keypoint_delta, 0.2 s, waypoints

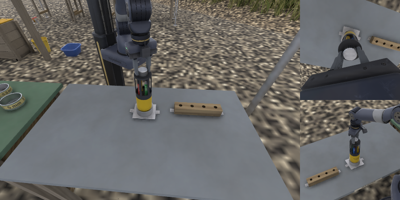R -36 321 521, 0 100 0, 89 0 45, 44. Base. Camera 582, -1 69 73, 100 1 0

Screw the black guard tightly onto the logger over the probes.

R500501501489500493511500505 B500500500
